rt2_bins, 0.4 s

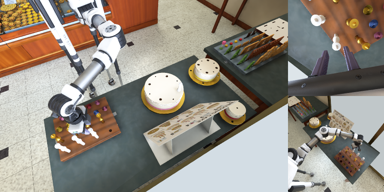R 739 -374 188, 0 1 -100, -80 60 1, 36. Base. Camera 1110 -323 825, -42 35 -84, 68 73 -3

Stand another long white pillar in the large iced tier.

0 126 128 86 128 128 128 171 128 128 128
